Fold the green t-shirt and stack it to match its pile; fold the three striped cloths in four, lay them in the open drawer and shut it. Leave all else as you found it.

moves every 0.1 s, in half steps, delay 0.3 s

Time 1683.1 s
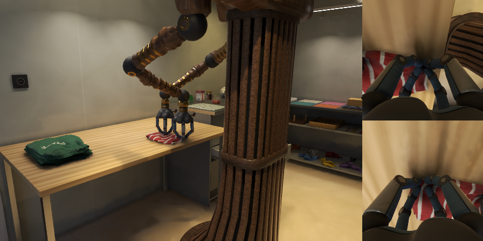C514 R471629702499600500502500400019t500483679i519499680m500521680r482499679e557500717 L504628663500600500600500502006t500514673i512501672m500488673r485501674e436509602

Rt500526481i464499470m499461468r534501471
Ri470499474
hold
hold
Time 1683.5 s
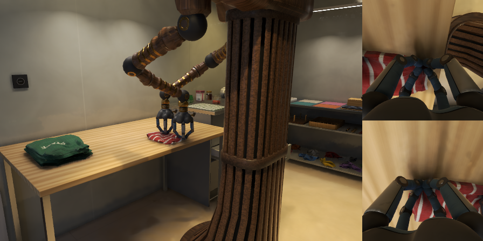C514 R472630702500600500502500400005t500489676i506501673m501514676r490499674e557500717 L504628663500600500600500502006t500514673i512501672m500488673r485500674e436509602

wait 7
R501490496498500499500 L501490498502500501500
R500480493497500498500 L498482499503500502500
R499474492496500495500 L498478499503500502500
R499474492e488486499 L500478497503500502500
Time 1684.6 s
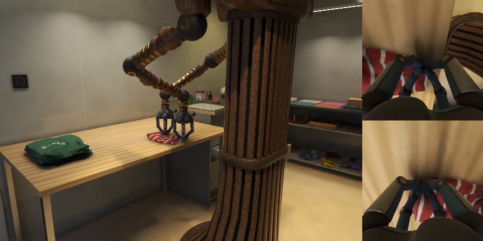C514 R472630702500600500502500400004t500490676i505502672m500513676r491499674e557500717 L504628663500600500600500502006t500514673i512501672m500488673r485501674e436509602

R497474493497500498500e490486500 L500480497504500505500
R497474493495500497500 L500480497504500505500
R496472492 L498476496503500502500e493484503
R493472490498500496500 L493474493503500502500e488480499
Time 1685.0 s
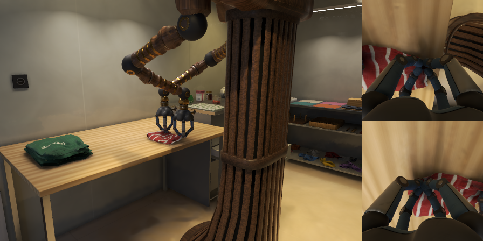C514 R472624701502600498502498400004t500490676i505502672m500513676r491500674e557497717 L503623664497600502600503502006t500514673i512501672m500488673r485501674e434507602

R492472487496500495500 L493472490503500502500
R490472486 L491472491502500504500
R492472487498500496500 L493472493502500504500
R492472487496500495500 L496472492503500502500
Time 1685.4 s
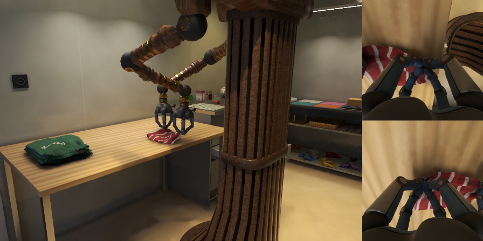C514 R470619699505600495501495400004t500490676i505502672m500513676r491500674e555494718 L503618663495600505600505502006t500514673i512501672m500488673r485501674e433503602

R491470489 L494474491503500502500e491480499
R491472489497500498500 L494474491502500504500
R491472489495500497500 L494472491504500505500
R493474490e482490494 L495474494
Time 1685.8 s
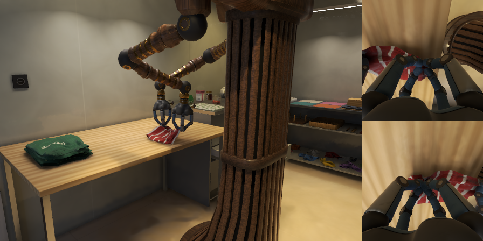C514 R468613697508599493501492400004t500490676i505502672m500513676r491499674e553492718 L501612662493599507600507502006t500514673i512501672m500488673r485501674e430500601

R494484491500500497500 L496484495502500501500
R499494494
hold
hold
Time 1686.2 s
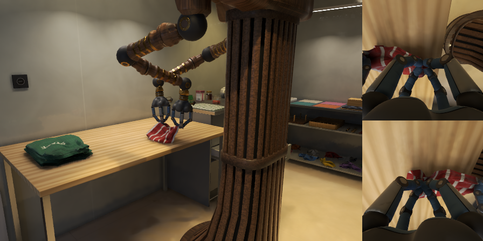C514 R467607695510599490501490400004t500490676i505502672m500513676r491499674e552489717 L499607661490599510600510502006t500514673i512501672m500488673r485501674e428495600

R501498498
hold
hold
L501500498
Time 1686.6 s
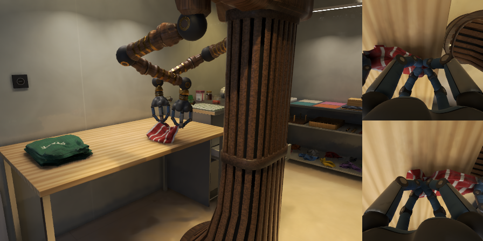C514 R466607695510599490501490400004t500490676i505502672m500513676r491499674e551489717 L499607660490599510599510502006t500514673i512501672m500488673r485501674e428495600

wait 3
R496478492499500502500 L496478492500500503500
R489460487495500504500 L493460485499500504500
R486452485495500504500 L493454485497498505500e492470501
R486454485494500501500 L493454485497498505500e494464505
